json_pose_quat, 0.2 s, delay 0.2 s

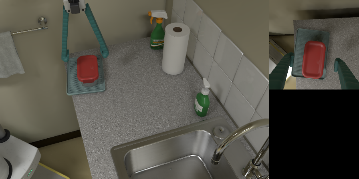R 344 534 146, -5 8 -100, 82 57 1, 150. Camera 980 -234 955, -31 61 -73, 90 45 0
{"arm": {"position": [0.344, 0.534, 0.146], "rotation": [0.039, -0.462, -0.886, -0.025], "gripper": 0.150}}

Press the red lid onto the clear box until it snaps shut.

{"arm": {"position": [0.344, 0.533, 0.189], "rotation": [0.040, -0.462, -0.886, -0.023]}}
